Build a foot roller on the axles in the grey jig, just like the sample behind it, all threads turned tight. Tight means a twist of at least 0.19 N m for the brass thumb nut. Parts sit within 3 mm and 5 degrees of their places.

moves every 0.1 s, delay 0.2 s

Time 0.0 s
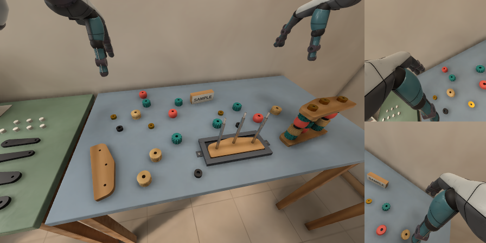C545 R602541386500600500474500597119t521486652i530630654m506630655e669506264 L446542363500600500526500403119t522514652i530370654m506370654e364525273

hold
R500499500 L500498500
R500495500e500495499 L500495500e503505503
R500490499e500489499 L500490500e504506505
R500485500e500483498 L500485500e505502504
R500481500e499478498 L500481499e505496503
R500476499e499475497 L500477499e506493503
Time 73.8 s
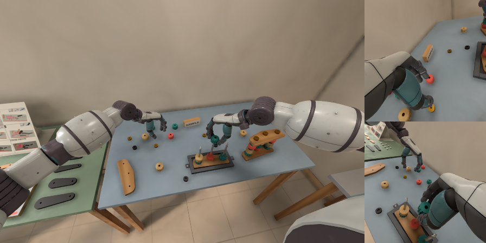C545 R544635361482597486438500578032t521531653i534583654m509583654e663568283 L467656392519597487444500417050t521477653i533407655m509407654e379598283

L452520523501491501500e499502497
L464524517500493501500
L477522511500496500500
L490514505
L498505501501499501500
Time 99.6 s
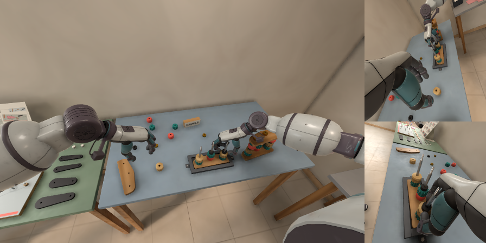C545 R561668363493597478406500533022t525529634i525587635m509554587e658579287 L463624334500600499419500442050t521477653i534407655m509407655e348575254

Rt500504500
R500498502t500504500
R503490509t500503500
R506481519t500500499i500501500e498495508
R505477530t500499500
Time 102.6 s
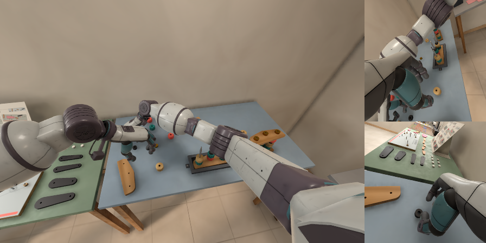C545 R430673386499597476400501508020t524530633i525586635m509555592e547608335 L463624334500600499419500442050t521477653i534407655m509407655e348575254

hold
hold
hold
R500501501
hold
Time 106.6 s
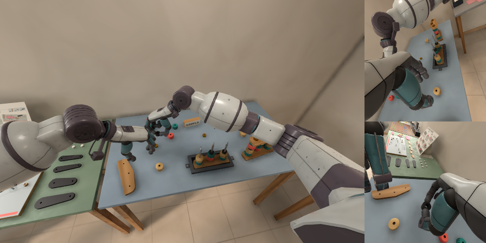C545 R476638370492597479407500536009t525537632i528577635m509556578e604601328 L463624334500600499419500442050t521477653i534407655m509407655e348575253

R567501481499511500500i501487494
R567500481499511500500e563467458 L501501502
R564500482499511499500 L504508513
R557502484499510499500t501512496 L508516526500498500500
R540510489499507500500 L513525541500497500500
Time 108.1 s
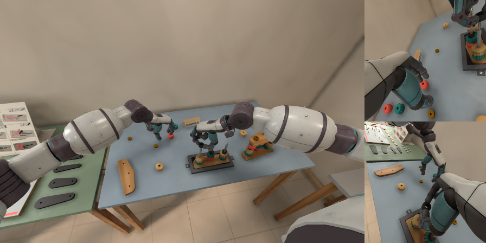C545 R527642355486597482422501563010t524537633i526577635m509556578e654579294 L481656388501600498427499432050t521477653i534407655m509407655e381593288

Rt500505498i501494498 L509517530502498501500
L505508515
L501502505
hold
L499500500
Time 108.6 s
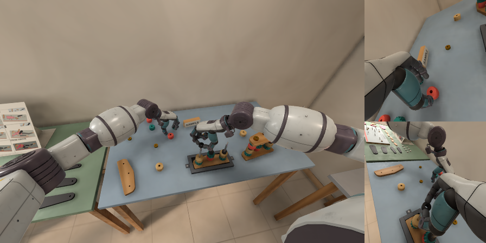C545 R527642355486597482422501563010t524537633i526577636m509556578e654579294 L486666404500600499430499429050t521477653i534407655m509407655e398596299

L500503500
R501503500 L500516500
R501505500 L500529499
R500507500 L500533499
R499506500 L500526501
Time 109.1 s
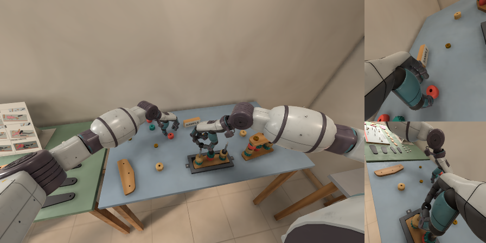C545 R527643355486597482422501563010t524537633i526577636m509556578e654579294 L486671405500600499430499429050t521477653i534407655m509407655e398597299

R499507500 L500515500
R500507500
R500504500
hold
hold
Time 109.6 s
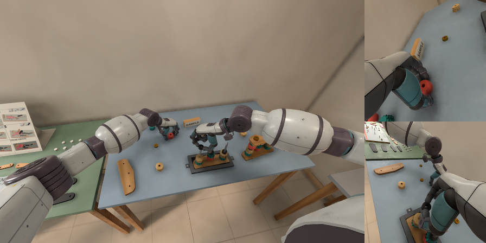C545 R527646355486597482422500563010t524537633i526577636m509556578e654580294 L486680404500600499430500429050t521477653i534407655m509407655e402603297

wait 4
R501499500
hold
hold
hold
R500511500 Lt500495500i500504500m500504500
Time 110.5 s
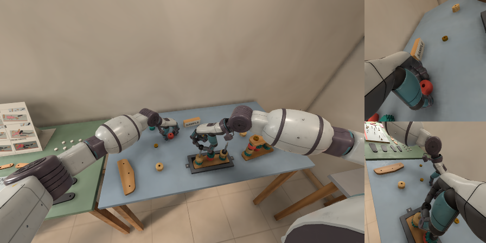C545 R527646355486597482422500563010t524537633i526577636m509556578e654580293 L486680404500600499430500429050t521477653i534407655m509407655e402602297

R500522500 Lt500492500i500508500m500507500
R500529499 Lt500494500i500506500m500510500
R500529500 Lt500496500i500506500m500505500
R500529499t501505498 Lt500497500i500505500m500504500
R500528499t501506498i501493497 Lt500497499i499503499m500502499
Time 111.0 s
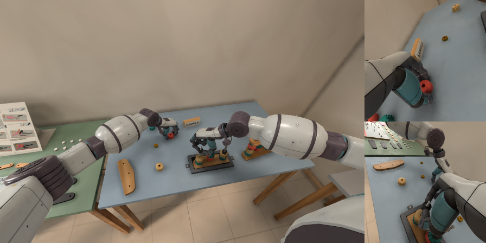C545 R527655355486597481422501563009t524537633i526576635m509556578e653583293 L486680404500600499430500429037t522471653i534413655m509415655e402603297

R500523500t501505498i501494497 L500500500t501489498i499505499m500506498
R500517500t501504499i501495498 L500498500t501483496i499507498m500508497
Rt500501500i500498500 L501488500t501481496i499508498m500509497
R500503499t499500500i500501500 L501476499t501481496i499510498m499510497e491488503
Rt500499500 L502464498500501500500e488483504
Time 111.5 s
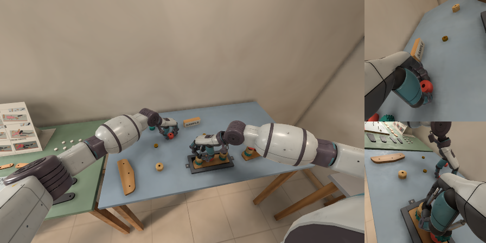C545 R527667355486597481422501563009t524537633i526576635m509556578e651589292 L486679404500600499430500429032t522469653i534416655m509416654e402602297

Ri500501500 L504457495500503500500t501483496e487481504
Rt500498500i500501500 L506450494500504499500i499509498m500509497e488479505
R500498500t500496501i499503500 L506447493499505500500t500484496i499508498
R500484500t500493502i499508500m500499504 L507446491499506500500t500485496m500508497
R500467500t500495500m500498509 L509447489499507500500t500487497i499507498m500507498
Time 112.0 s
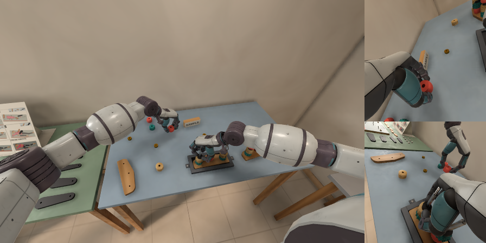C545 R527667355486597482422500563012t524535633i526578636m509556578e651589292 L488657402500600500427501432031t522468653i534417655m508417654e396594299

R500448501t500499500i499504500m500498509e509475505 L511447487499509500500t500488497i499506498e493477507
R502441502500501500500t500502499m500499509 L515450483499511500500t500488497m500506498e495477508
R512450509501505499500i500499500m500500506 L521458475499516500500t500489498i499505499e499482507
R525468516501510499500 L528467468499521499500t500487497i499506499m500507498e503488507
R541484527502516498500m499501502 L533478464499524500500t501485497i499507499m500508498
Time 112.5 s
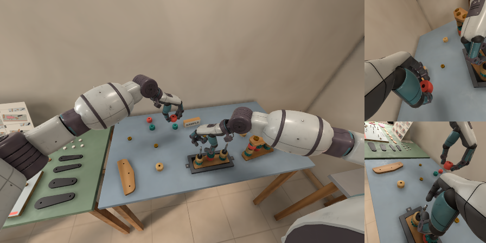C545 R528645356486597483423500564018t524531633i525585636m509554589e654580293 L494630395500600500417500445032t522469653i534417654m509417654e391582302

R553495535502521497500 L536488460499526500500i499507498
R557500540503524497500m500500501 L537496458499528500500
R557500540503525496500 L537501458499528500500t500487497i499506498m500507497
R558501540503525495500 L536507459499527500500t500488498i499505499e522507510
R558503540502524495500 L534513462499525500500m500506498e523508509
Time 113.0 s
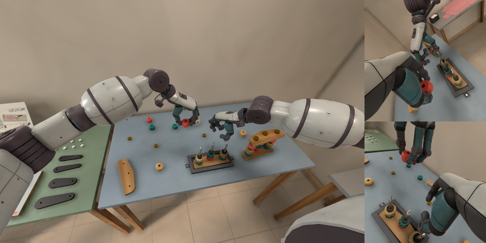C545 R552639373486599491450500586017t524532633i525585636m508554593e662566286 L511621374500600501401500488031t522469653i534417654m509417655e395580306

R557510539502524495500 L530519467498522500500t500487497e523512507
R556517539502524495500 L525525472498519500500t500487497e521514505
R553527537501523494500 L516526482499513500500t500489497
R549534535501521495500 L508522491499506500500
R544541532501520495500 L503513497500502499500t500490498i499505499m500506498
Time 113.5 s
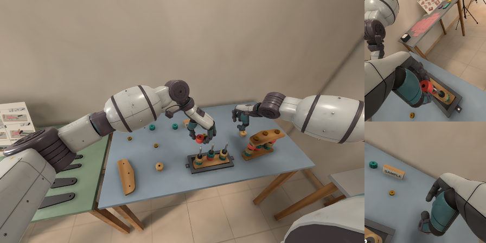C545 R583644393492600498492501600017t524532633i525585636m509554593e664561283 L526630356500600500404500528032t522469653i534417655m509417655e406585310

R540544528500518495500 Lt500488498
R531537521500514496500 Lt500486497i499506498m500507497
R522527515501510497500e490517508 L500500500499500500500
R511515508501505498500 L500500499t500487497
R503506503 Li499506499m500507498
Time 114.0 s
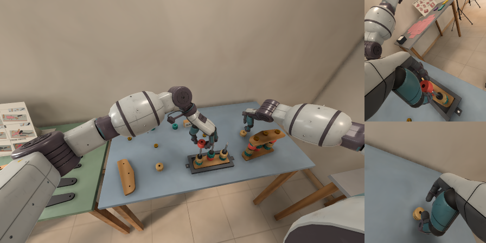C545 R605663408498600499523501597017t524532633i525585636m509554593e659575287 L527635355500600500405500531032t521469653i534417654m509417654e408588309

Lt501485497i499507499m500508498
Lt501484496
hold
Lt500486496i499506498
Lt500488497m500507497
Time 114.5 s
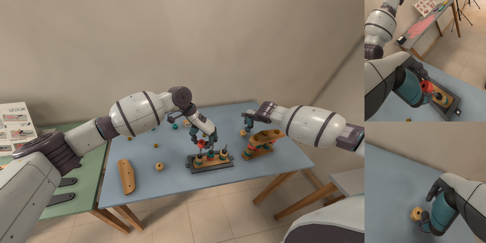C545 R607666409499600500526500597017t524532633i525585636m509554593e658577289 L527635355500600499405501532031t522469653i534417655m509417655e409588309

Lt500489498
Lt500487497
R500501500 Lt501483496i499507498m500508497
Lt501482496
Lt501481495i499507498m499509497
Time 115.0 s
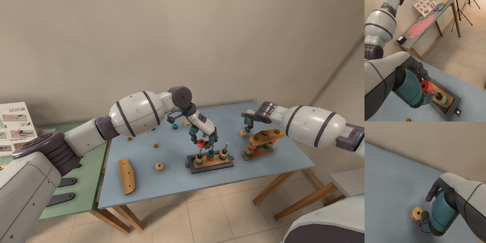C545 R606666409499600500526500597017t524532633i525585636m509554593e658577289 L527635355500600499405501532032t521469653i534418654m509417654e409588309

Rt501499502i500502502m500500501
Rt501493510i500511512m499501514
Rt501479519i502527519m498512538 Lt501482496i498508498m500509497
Rt499465518i503538515m499547556
Rt499465509i506532505m501572545
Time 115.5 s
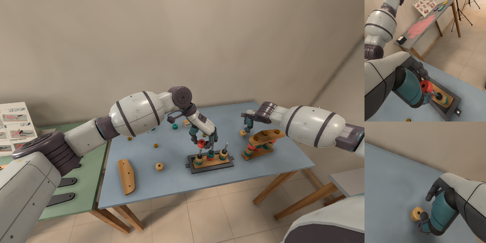C545 R607667409499600500526500597025t525528639i525592644m508554601e658577289 L527635355500600499405501532031t522468653i534417654m508417654e409588309

Rt498476501i507516499m502563523
Rt498490498i506505499m502531503
Rt498495498i503503499m501511499
hold
hold
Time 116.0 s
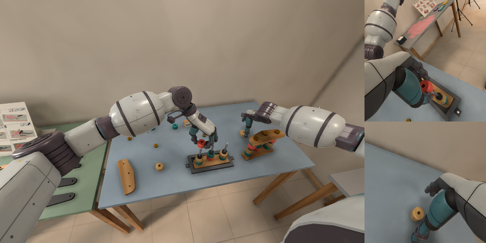C545 R607667409499600500526500597118t522489653i533628654m509626655e658577289 L527635355500600499405501532031t522469653i533417654m509417654e409588309

hold
Rm500501500 L500503500
L499505500
L499506500t500483496
L500506500
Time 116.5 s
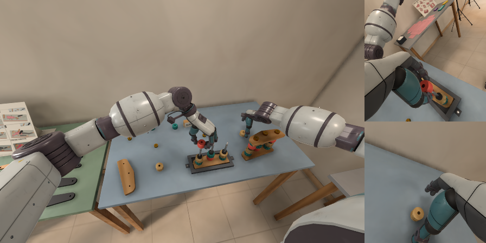C545 R607666409499600500526500597119t521487651i534630654m509630654e658577289 L527636355500600499405501532031t522469653i533417654m509417654e409589309

L500507500
L500507500
L500505500
hold
Li499507499
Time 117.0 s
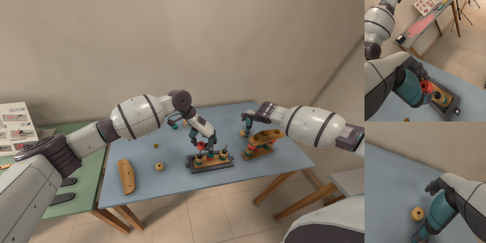C545 R607666409499600500526500597119t521487651i534630654m509630654e658577289 L527639355500600499405501531031t521469653i533417654m509417654e409590308

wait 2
Lt500484496m500508497
Lt500485496
Lt500486497
Li499506499m500508498
hold
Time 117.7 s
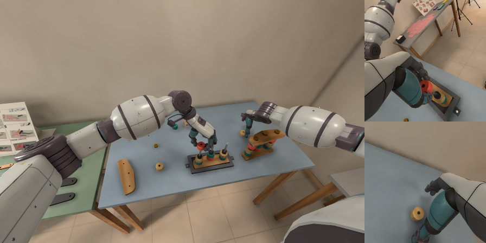C545 R607666409499600500526500597119t521487651i534630654m509630654e658577289 L527640355500600499405501532031t521469653i534417655m509417654e409591308

Rt500510502i500494501m500497500 L500505500t500486497m500507498
Rt500513502i500491501m500493500 L500517500t500487497
Rt500515502i500489501m500490501 L500528500t500488497i500505498
Rt500513500i500489500m500489500 L500533500t500489498m500507498e503513495
Rt500511500i500489500m500489500 L500530500m500506498
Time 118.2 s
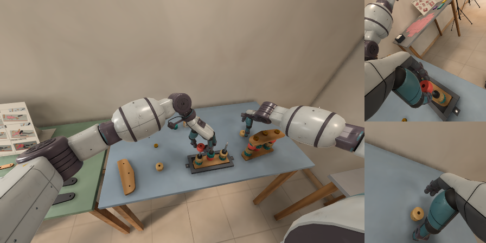C545 R607667409499600500526500597107t522496653i533622655m509626654e658577289 L527644355500600499405501532032t521469653i534417655m509417655e409592307

R500499500t500511500i500489500m500489500 L500525500t500487497i499505499m500507497
Rt500511500i500490500m500489500 L500518499t500492498i499503499m500504498
Rt500511500i500489500m500489500 L500509500t500498500i500501500m500501500
Rt500510500i500489500m500489500 Lt500501500i500499500m500499500
Rt500507500i500490500m500489500
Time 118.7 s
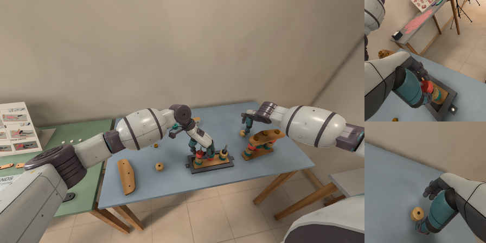C545 R607666409499600500526500597072t522514653i533605655m509608654e658577289 L527657355500600499405501532032t521469653i534417654m509417654e411598305

Rt500501500i500495500m500494500 Lt500501500i500499500m500499500
Rt500501500i500496500m500495500 Li500499500m500499500
Ri500498500m500499500 Lt500504500i500495500m500496500
Rt500509499i500494499m500495499 Lt500508500i500492500m500490500
Rt500501500i500499500m500498500 Lt500506500m500492500
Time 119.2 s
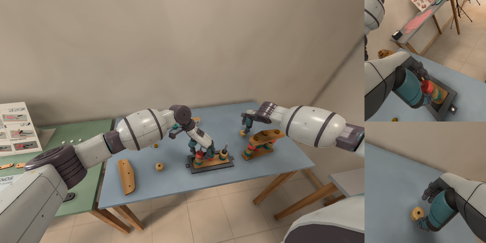C545 R607666409499600500526500597054t522521653i533594655m509596655e658577289 L527658355500600499405501532036t521471653i534415654m509415655e411599305

Ri500501500 Lt500503500i499496500
hold
hold
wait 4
L500494500
L500480500
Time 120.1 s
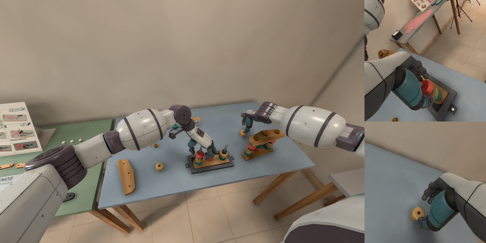C545 R607666409499600500526500597050t521523653i533593655m509594654e658577289 L527658355500600499405501531050t521478653i533407654m509406655e411599305

L499464501
L499451501e493475510
L494451506500496500500
L483465518500489500500
L471483530499482500500m500501500
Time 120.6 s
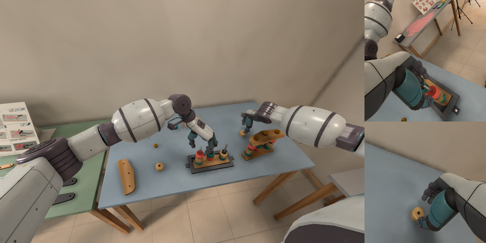C545 R606666409499600500526500597050t521523653i533593655m509594654e658577289 L527641355500600500405500531050t521478653i533407654m509406655e409593307

L460494541500476500500
R499505501 L455499547500472500500e473493489
R499520500 L453500549500471500500e475492489
R499531499 L453500549501471500500e479493490
R500531500 L454500550501471500500e482493491
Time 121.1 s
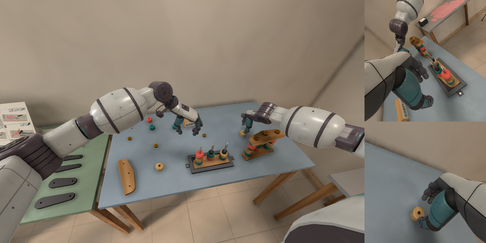C545 R607668409499600500526500597050t521523653i533593655m509594654e658577289 L509634375500600499400500491050t521478653i533407654m509407655e398586305

R501524501t500503500i500497500m500497500 L454501549501471500500e486493494
R501513500t500506500i500494500m500494500 L453501549501471500500e490494496
Rt500510500i500491500m500491500 L453503549501471500500e494495498
Rt500505500i500495500m500495500 L454508548501471501500e498496500
Rt500504500i500495500m500495500 L455516547501471501500e503500502
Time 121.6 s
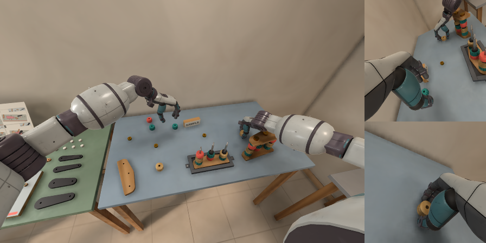C545 R607680409499600500526500597043t522526653i533589655m509590655e654584290 L484634401501600498419500442050t521478653i533407654m509407655e390582301

Rt500502499i500498499m500499499 L457524546502473501500e507504503
Rt501514497i499493499m500494498 L459530544502474501500
Rt502526493i499489497m500489496 L462538541501476501500
R499495500t503529491i498486496m499487495 L464542539501477501500
R499483500t503529491i498485496m499486495 L466544537502478501500
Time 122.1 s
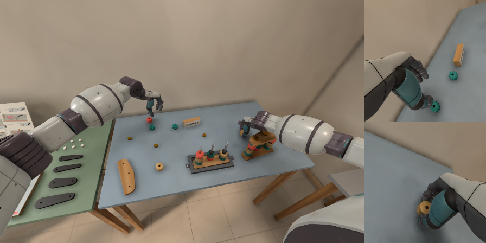C545 R607680409499600500526500597033t521531653i533585655m509585654e655584290 L461645425501600498457499410050t521478653i533407654m509407655e393583303

R496468497500498500500t502526492 L470540532502480501500
R488454491500493500500t502525493i499486497m500487496 L477532524501485502500
R480446484500489500500t502523493m500488496 L485522516501490502500
R476443480500487500500t502522494i498488497m500489497 L493510507
R473444478499485500500t501520495i498490497m500490497 L498504501
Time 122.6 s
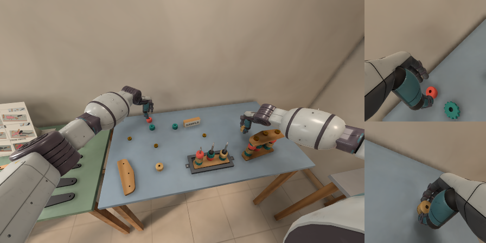C545 R603665406500600500519500598031t522533653i534584655m508584654e658577288 L446665442501600498490498401050t521478653i533407654m509407655e408588308

R468447476499483500500t501518495i498491497m500491497
R463453472499481501500t501516496i498491498m500492497
R458463467499478501500i498492498
R454473464499475501500t501516496
R450484462499473501500i499491498m500492498
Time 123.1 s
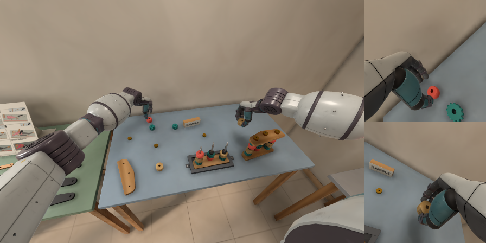C545 R586638394500600501489500599032t522532653i534584655m508584654e665560284 L445666443501600499492499400050t521478653i533407654m509407655e411589310

R448492460499473501500
R447498459499472501500
R448500461499472501500
R450501463499474501500t500515496e492515512
R458503468499478501500i498492498 Le498497501
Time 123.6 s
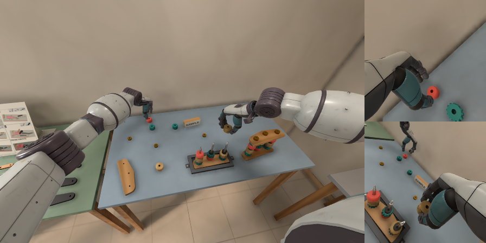C545 R559631373500600500443500582032t522532653i534584655m508585655e665558283 L445666443500600499492499400050t521478653i533407654m509407655e411589310

R472510479499485501500t500514497
R485513489499492501500t501515497
R494510496
hold
R500500500
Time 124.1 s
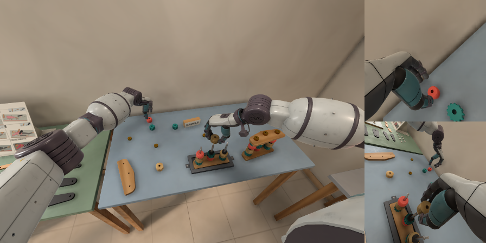C545 R544635361500600500422500563032t522532653i534584655m508584654e662565287 L445666443500600499492499400050t521478653i533407654m509407655e410588310

hold
hold
R501503500 L500516500
R501506500t500514496m500493497 L501530500
R500508500 L502536499
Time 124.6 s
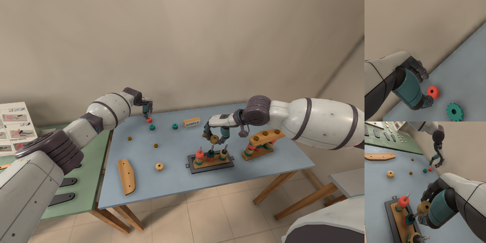C545 R543635361499600499422500563032t522532653i534584655m508584654e662566288 L445667443500600500492500400050t521478653i533407654m509407655e410588310

R500506501 L501526501
R500506500t500516496i499491498m501492498 L499515501
R500507499t501520495i499490497m500491497
Rt501521495i498489497m500490497
R500501500
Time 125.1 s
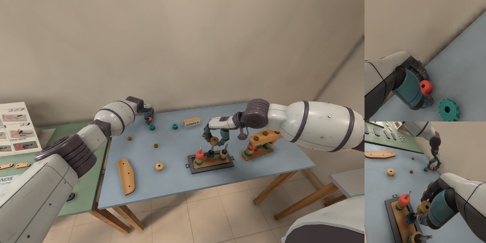C545 R544639361499600499422500563032t522532653i534584654m509584654e661567287 L445680443501600499492499400050t521478653i533407654m509407655e418593310

hold
L501501500
Rt501519495i499490498m500491497
hold
Rt500517496i499491498m500492498
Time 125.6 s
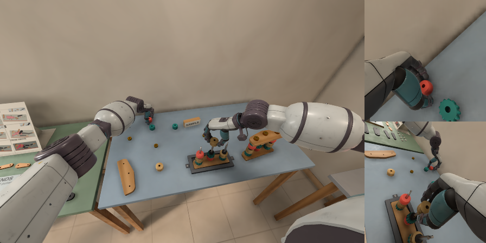C545 R544640361499600499422500563031t522532653i534583654m508584654e661567287 L445680443500600499492499400050t521478653i533407654m509407655e418593310

R500499500
Rt500516497i498492498
Rt501515497
Rt501514497m501493498
Rt501513497i499493498
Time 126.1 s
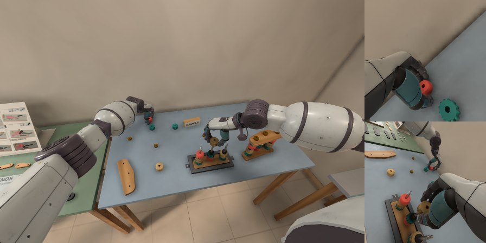C545 R544639361499600499422500563032t521532653i534583655m508584655e662567287 L445680443500600499492499400050t521478653i533407654m509407655e418593310

R500507500t500512497i499494498m501494498 Lt500496500i500503500m500504500
R500520500t500511497m500495498 Lt500493500i500507500m500507500
R500530500 Lt500490500i500510500m500505500
R500533500t501514497m500494498 Lt500496500i500505500m500505500
R500532500t502519495i499492498m500491497 Lt500496500i500504500m500505500
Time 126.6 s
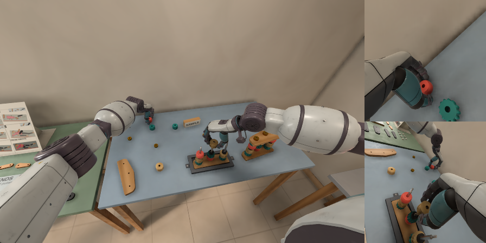C545 R544645361499600499422500563032t521531653i534583654m509584654e661569288 L445680443500600499492499400041t521473653i533412655m509412655e418593311

R500525500t502521495i498490498m499490497 Lt501496499m500503499
R501516500t501511498i499495499m500495498 Lt502484496i499508498m500507497
Rt500499500i499500500m499500500 Lt502479495i499509498m500508497
R500501500i500500499m500501500 Lt502482495
Rt500498500i500501500 Lt502482496i499510498m500509498
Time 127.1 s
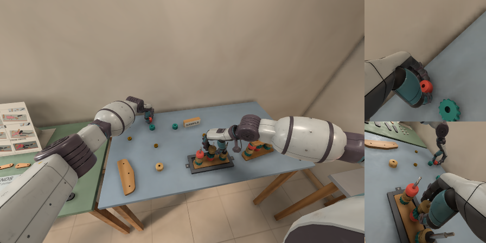C545 R544658361499600499422500563032t521532653i534584654m509585654e659575287 L445680443500600499492499400032t521469653i533416655m509415654e418593310

Rm501501500 Lt502483496i499509498
Rt500499500i500501500m501501500 Lt501484496
Rt500495500i500505500m500505500 Lt501485497i499508498m499508497
Rt500493500i500509500m500508500 Lt501487497i499507498m499507497
Ri500507500m500506500 Lt501488497
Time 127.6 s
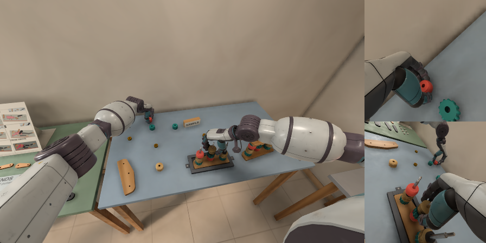C545 R544658361499600499422500563037t521529653i534586654m510587655e659575287 L445680443500600499492499400032t521468653i534417655m509415655e418593310

Ri500503500 Li499506498m500506498
hold
hold
L501493499t502485497i499507499m500507498
L502480498t502484497
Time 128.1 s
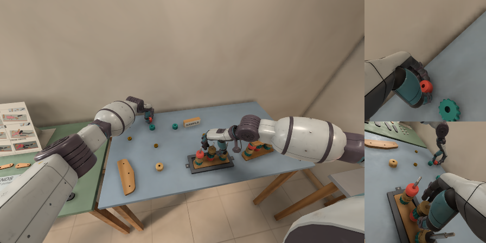C545 R544658361499600499422500563050t521523653i534593654m509594655e659575287 L445680443500600499492499400032t521469653i534417654m509416654e418593310

L512472491500502500500e475491494
L529473480500506500500i499508498
R500493499 L544479469500508500500t502486497
R500479500 L552481464499509499500
R500463501 L555481462499510499500e485501491
